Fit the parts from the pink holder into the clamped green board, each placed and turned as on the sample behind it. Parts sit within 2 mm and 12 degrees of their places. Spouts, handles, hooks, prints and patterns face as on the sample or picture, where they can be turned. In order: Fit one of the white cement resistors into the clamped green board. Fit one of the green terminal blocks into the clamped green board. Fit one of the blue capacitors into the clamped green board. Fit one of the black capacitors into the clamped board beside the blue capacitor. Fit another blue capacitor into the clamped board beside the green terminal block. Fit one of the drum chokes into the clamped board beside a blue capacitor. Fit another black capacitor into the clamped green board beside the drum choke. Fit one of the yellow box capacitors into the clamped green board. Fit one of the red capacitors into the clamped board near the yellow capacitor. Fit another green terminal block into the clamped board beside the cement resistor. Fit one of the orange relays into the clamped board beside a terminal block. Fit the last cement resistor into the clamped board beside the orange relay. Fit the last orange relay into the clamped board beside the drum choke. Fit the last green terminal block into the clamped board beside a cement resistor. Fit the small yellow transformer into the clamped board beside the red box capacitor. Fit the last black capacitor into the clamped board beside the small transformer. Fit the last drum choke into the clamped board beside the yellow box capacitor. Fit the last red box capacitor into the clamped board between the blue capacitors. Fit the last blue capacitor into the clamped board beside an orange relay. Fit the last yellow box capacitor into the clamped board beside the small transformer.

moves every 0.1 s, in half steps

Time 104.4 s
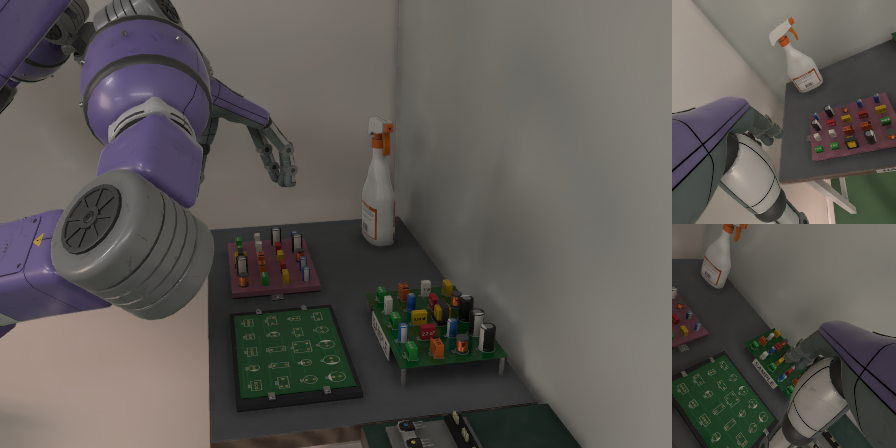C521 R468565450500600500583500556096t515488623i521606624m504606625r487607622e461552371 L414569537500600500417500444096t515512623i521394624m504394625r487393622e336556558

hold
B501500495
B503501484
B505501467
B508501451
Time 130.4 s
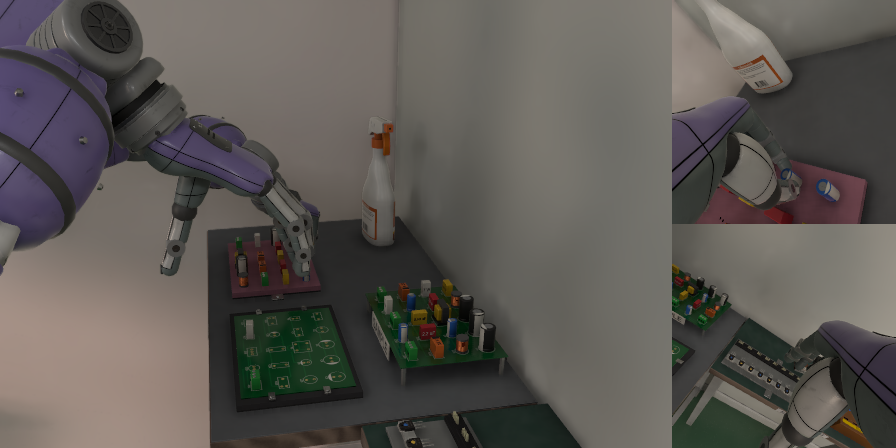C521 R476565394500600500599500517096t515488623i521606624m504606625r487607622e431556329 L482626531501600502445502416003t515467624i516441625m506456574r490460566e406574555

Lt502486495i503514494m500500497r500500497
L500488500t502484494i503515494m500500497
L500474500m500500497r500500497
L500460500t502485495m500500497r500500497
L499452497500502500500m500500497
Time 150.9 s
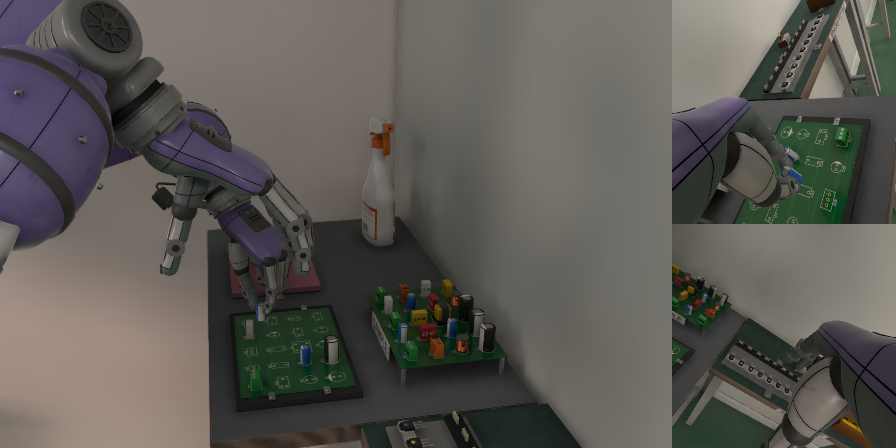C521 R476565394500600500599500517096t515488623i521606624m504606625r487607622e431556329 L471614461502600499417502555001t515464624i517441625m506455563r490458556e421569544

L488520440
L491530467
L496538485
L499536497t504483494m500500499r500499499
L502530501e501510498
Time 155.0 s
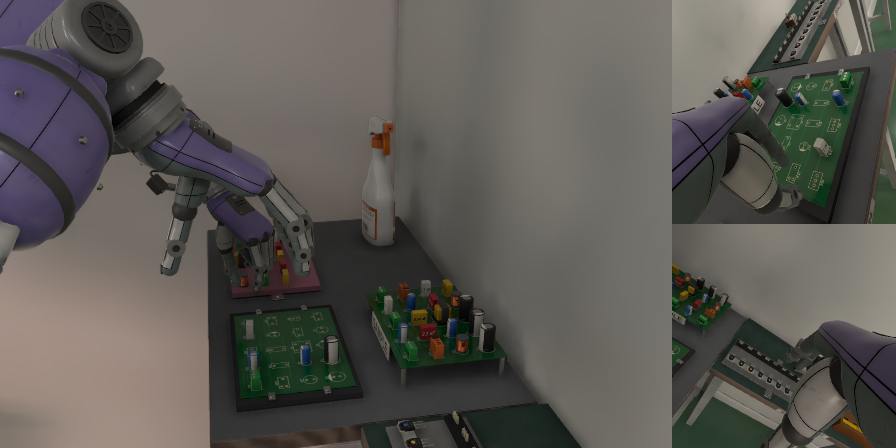C521 R476565394500600500599500517096t515488623i521606624m504606625r487607622e431556328 L462617490501600499416501554012t515472625i515434626m507457574r490460566e395572559

L481502606502502501500
L479504605
L480510596
L485512575
L490514549
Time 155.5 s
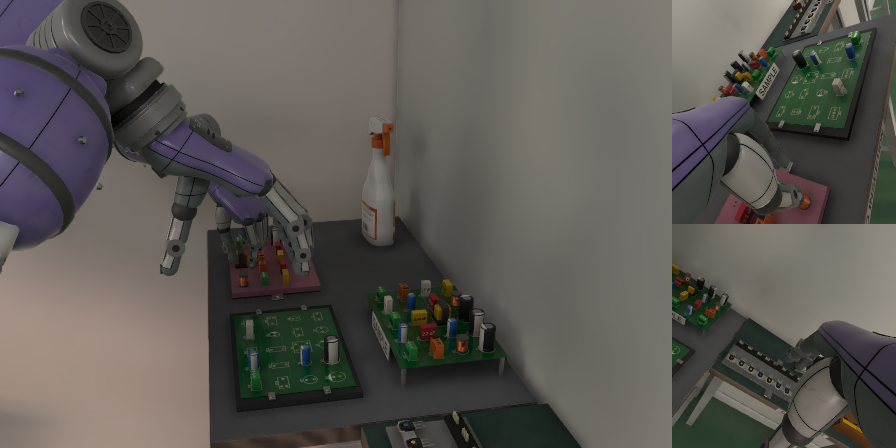C521 R476565394500600500599500517096t515488623i521606624m504606625r487607622e431556328 L457619513501600499416501555012t515472625i515434626m507457574r490460566e373575563

L496510527
L499506512
hold
hold
hold
L499512497500502500500
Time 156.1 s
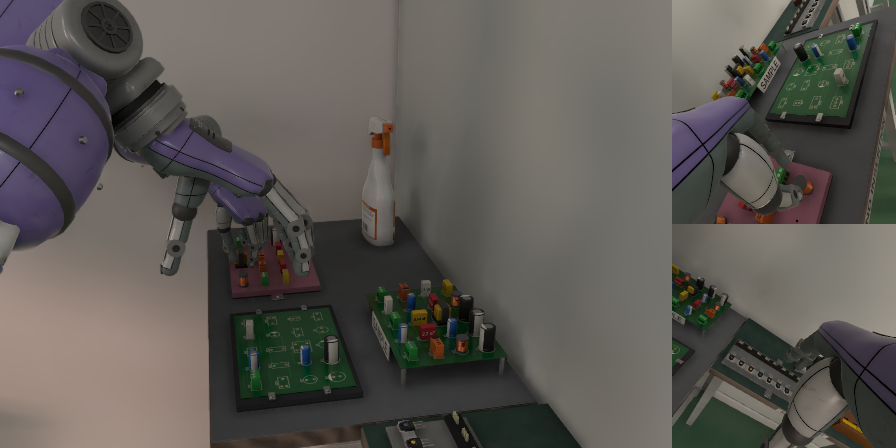C521 R476565394500600500599500517096t515488623i521606624m504606625r487607622e431556328 L457620516501600500416501555012t515472625i515434626m507457574r490460566e371575563

L498522499
L500530500500502500500
L500528500
L500522500
L500514500t500497500i500503500
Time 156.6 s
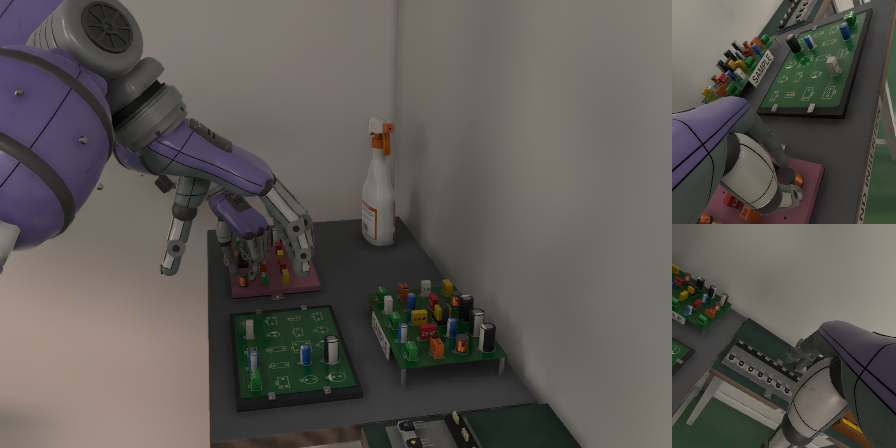C521 R476565394500600500599500517096t515488623i521606624m504606625r487607622e431556328 L457626516501600500417501556012t515472625i515434626m507457574r490460566e371576563

L500510500t500494500i501506500
hold
Lt500495500i501506500
L500500500t500499499i500502499
Lt501493497i501508497m500500499r500500499
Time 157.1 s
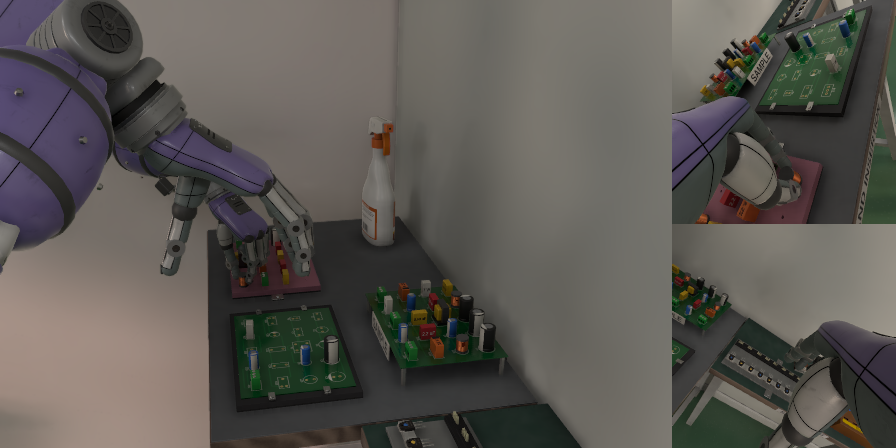C521 R476565394500600500599500517096t515488623i521606624m504606625r487607622e431556328 L457627516501600500417501556005t515468625i516439626m507456574r490460566e371576563

Lt501486495i502514495m500500497r500500497
L500498500t501482494i502516494
L500488500m500500497r500500497
L500474500t502483495m500500497r500500497
L500460500m500500497
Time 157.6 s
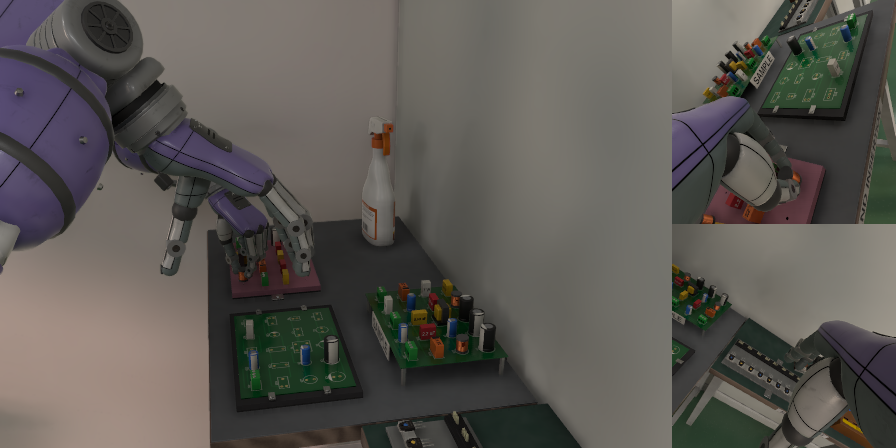C521 R476565394500600500599500517096t515488623i521606624m504606625r487607622e431556328 L457624516501600499417501556003t515467624i516440625m507456570r490460561e371576563

L502450497500498500500i503516494m500500497r500500497
L507454486500490500500
L513464470500482500500m500500497r500499497
L526476445500466500500e554484499
L535486422500450500500m500500497r500499498
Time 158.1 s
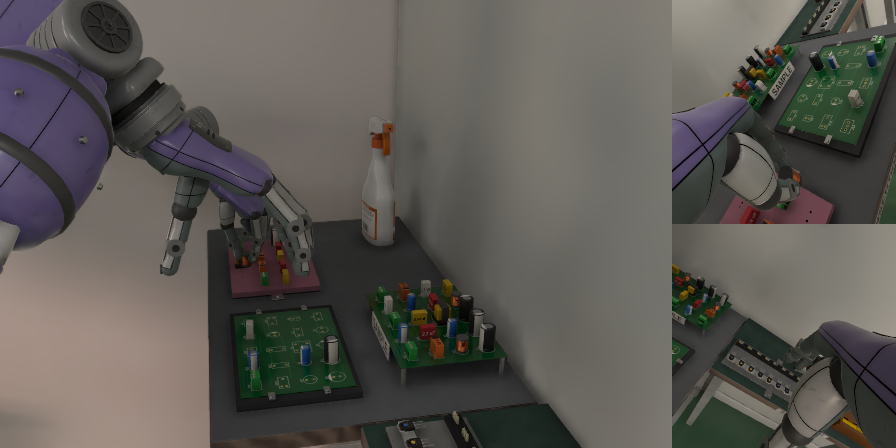C521 R476565394500600500599500517096t515488623i521606624m504606625r487607622e431556329 L461614507501600500408501539003t515467624i516440625m507456566r490459557e377574563

L543492406500440500500
L546496401500436500500m500499497r500499499
L548498395500432500500
L547498396498434499500
L547500396498432499500r500499499e652474389
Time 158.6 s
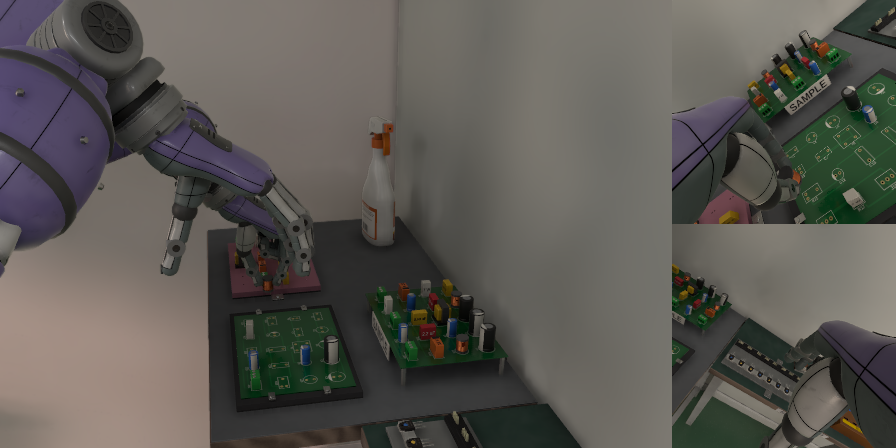C521 R476565394500600500599500517096t515488623i521606624m504606625r487607622e431556329 L473613481500600500401500483004t515466624i516440625m507455563r490458556e414568550

L549500398499432497500e639478370
L548500395501434498500e620476354
L545504395500434500500e595464344
L544504397500436500500e570452342
L541508405501440498500e547456348
